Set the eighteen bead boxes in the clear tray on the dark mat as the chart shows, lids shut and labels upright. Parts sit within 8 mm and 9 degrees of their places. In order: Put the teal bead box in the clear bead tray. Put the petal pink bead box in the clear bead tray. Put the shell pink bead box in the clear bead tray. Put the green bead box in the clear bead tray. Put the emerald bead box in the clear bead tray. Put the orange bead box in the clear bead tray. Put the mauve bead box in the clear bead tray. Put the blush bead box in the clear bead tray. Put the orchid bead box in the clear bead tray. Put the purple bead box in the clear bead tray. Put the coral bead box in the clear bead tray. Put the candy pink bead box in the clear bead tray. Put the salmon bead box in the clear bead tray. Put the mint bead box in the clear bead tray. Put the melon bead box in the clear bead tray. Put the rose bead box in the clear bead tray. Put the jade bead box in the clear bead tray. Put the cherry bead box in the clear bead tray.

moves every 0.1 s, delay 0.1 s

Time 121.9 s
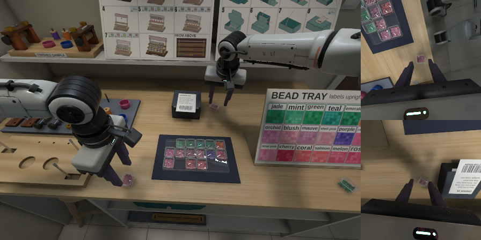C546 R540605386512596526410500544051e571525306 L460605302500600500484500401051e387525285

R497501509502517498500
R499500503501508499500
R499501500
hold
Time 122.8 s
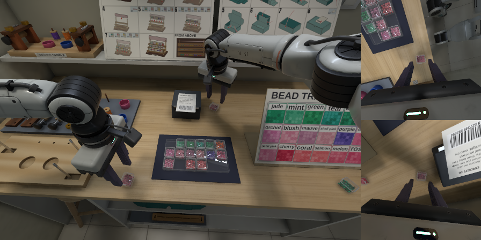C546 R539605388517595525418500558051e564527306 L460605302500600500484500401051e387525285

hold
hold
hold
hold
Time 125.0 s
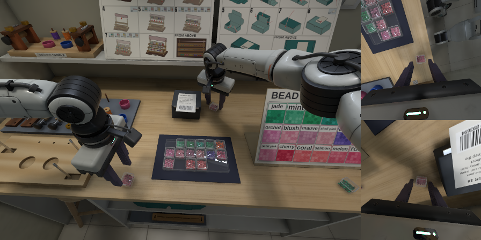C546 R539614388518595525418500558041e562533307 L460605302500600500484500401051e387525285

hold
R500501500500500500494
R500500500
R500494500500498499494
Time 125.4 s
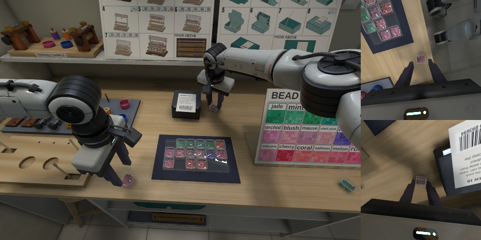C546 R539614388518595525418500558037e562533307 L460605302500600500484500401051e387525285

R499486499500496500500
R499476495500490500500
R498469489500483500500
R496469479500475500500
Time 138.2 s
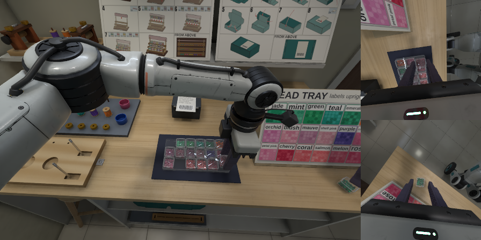C546 R627604299511597478411500455050e638531241 L536606313500600500497500400038e462528303

hold
hold
hold
hold
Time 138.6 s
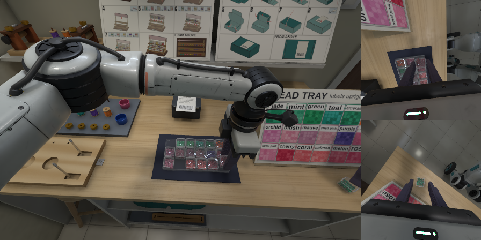C546 R627604299511597478411500455050e638531241 L536606313500600500497500400038e462528303

hold
hold
L502502499
R500501500 L504504498
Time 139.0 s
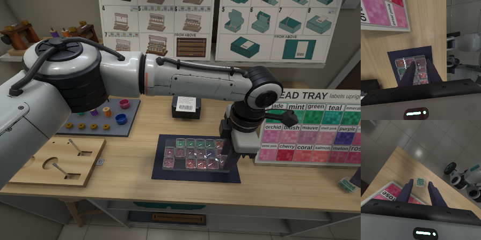C546 R627604299511597478411500455050e638531241 L536607313500600500497500400038e463528303

R500507500 L503506498
R500513500 L500507500
R500517501500501500500 L496507504
R500517501 L493505506
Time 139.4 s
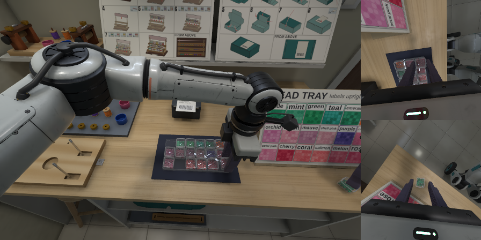C546 R627609299511597478410500456050e638532242 L536610313500600500497500400038e463530303

R500514500 L495505504
R500510500 L499505501
R500506500 L501504500
R500502500500500500479 L502503499500500500510
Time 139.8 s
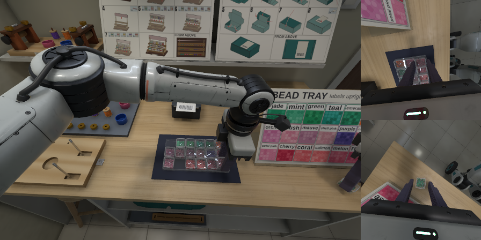C546 R627614299511597478410500456050e638532243 L535612314500600500497500400038e462531304

L501502499500500500505
R499500500
hold
hold
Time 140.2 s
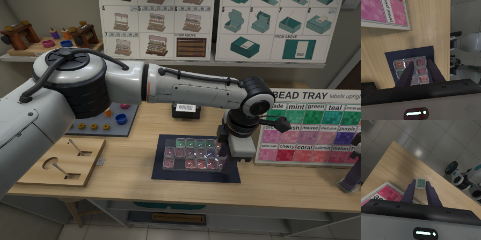C546 R627614299511597478410500456034e638532243 L535612314500600500497500400043e462531304

hold
R500499500500500500494 L500499500
R500493501500499500500 L497494499
R498485502500496501500 L491488497
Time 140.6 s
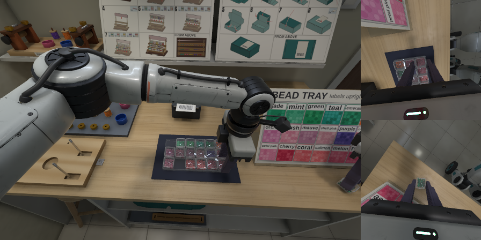C546 R627613299511597478410500456034e638532243 L535611314500600500496500400043e462530304

R491474504500491501500 L477483494e475485505
R483466507500486500500e499494506 L462481490500499500508e460481506
R470465513500481499500 L450481487e449481504
R459470517499476500500 L444482485499499500500e444483500
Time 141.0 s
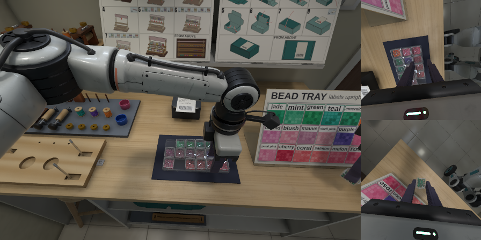C546 R617598304516597482424501434034e637529246 L517602309500600501498501400043e446523306

R451476520499473500500 L442482485
R447482520500473500500 L441483485
R445488519500473501500e482479537 L441483485
R445491518500473501500 L441482486499499501500
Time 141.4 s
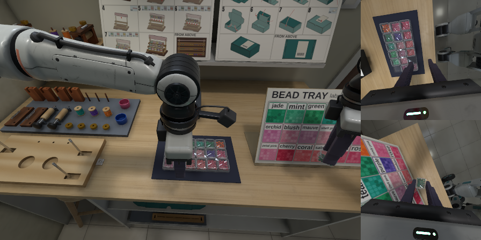C546 R593591312523597490458500409033e630521262 L491595302501600501498501400051e419518302

R444493517500473501500 L441482486
R443495515500473501500 L441482486e444494469
R443496515500472501500 L441482487e445494462
R443497515500472501500 L441482487499499501500
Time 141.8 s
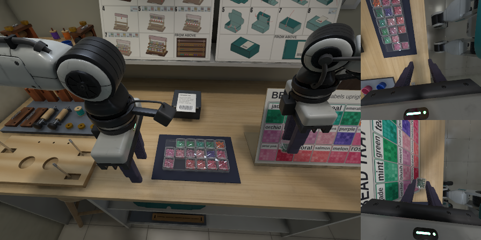C546 R571589318525597498494500400033e617515279 L469588297501600501499501400051e394515288

R442500514500472501500 L446484488
R442501513500472501500e462493529 L452486489
R443502513500471501500e460494526 L465491492
R443503513501471501500e460498523 L479496496
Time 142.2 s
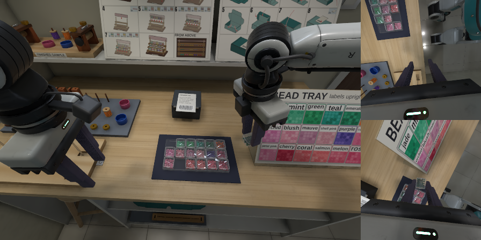C546 R546589324523597508537499407033e600512293 L449582292501600501500501400051e377519269

R443505513501471501500e460501521 L490499498
R443507512500470501500
R444510512500470500500 L499500500
R445513513501469501500
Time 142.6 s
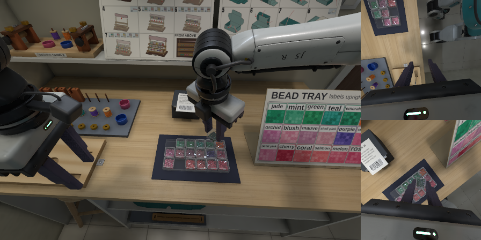C546 R520592329517597517574499433034e581514301 L446582292500600500500500400051e375519267

R446515512501469501500
R448519512500469501500
R454522512500470501500
R464523511501472501500
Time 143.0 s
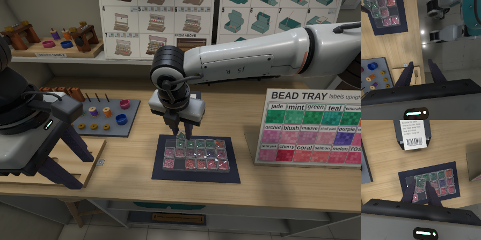C546 R495602334506597523598499479034e565521305 L446582292500600500500500400051e375519267

R478519508501479501500
R490513505501487501500
R497506502500493501500
R500502501500498500500
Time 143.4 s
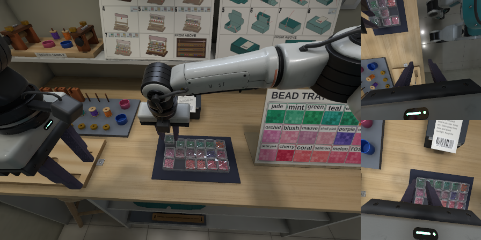C546 R491606336501597524600500497034e562525306 L446582292500600500500500400051e375519267

hold
hold
hold
hold
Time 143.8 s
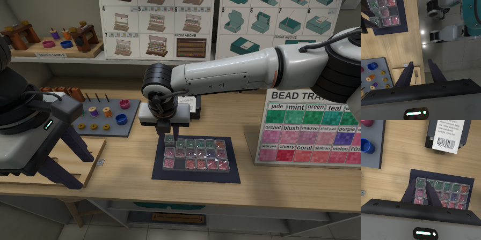C546 R491607336501597524600500497034e562525306 L446582292500600500500500400051e375519267

hold
hold
hold
hold
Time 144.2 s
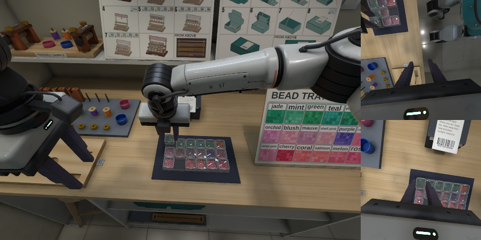C546 R491607336501597524600500497034e562525306 L446582292500600500500500400051e375519267

hold
hold
hold
hold
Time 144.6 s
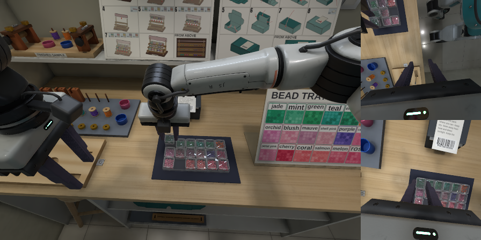C546 R491607336501597524600500497034e562525306 L446582292500600500500500400051e375519267

hold
hold
hold
hold
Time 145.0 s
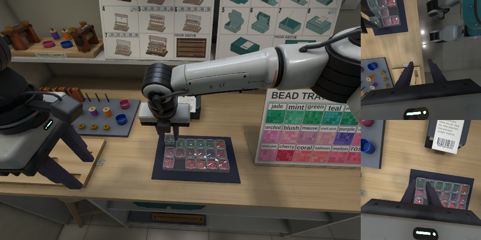C546 R491607336501597524600500497034e562525306 L446582292500600500500500400051e375519267

hold
hold
R500505500
R500509501
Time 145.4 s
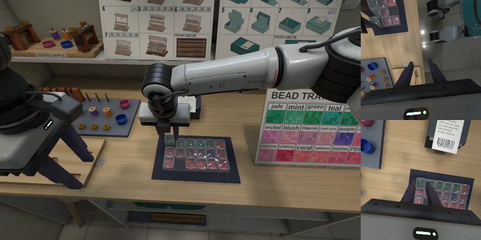C546 R491608336501597524600500497034e562525306 L446582292500600500500500400051e375519267

R502509498
R504507495
R504505496
R501505499
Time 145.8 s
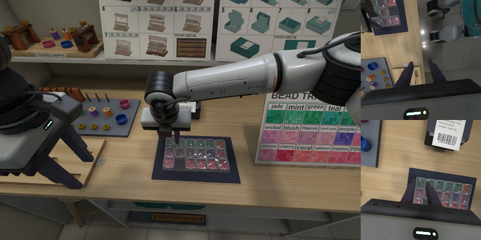C546 R492611335501597524600500497034e563527306 L446582292500600500500500400051e375519267

R499504501
R499502502500500500510
R500501502500500500505
hold
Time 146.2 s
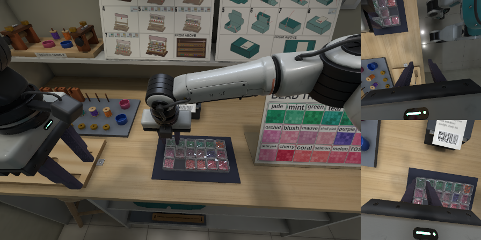C546 R492612335501597524600500497034e563528306 L446582292500600500500500400051e375519267

hold
hold
hold
R499498500
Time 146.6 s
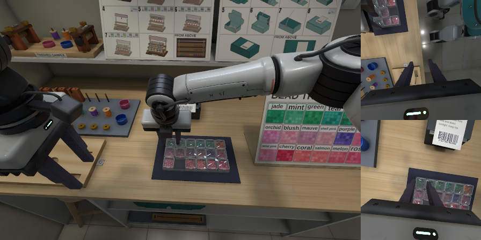C546 R492612335501597524600500497039e563528306 L446582292500600500500500400051e375519267

R499492500
R500483500
R501471500
R500463500
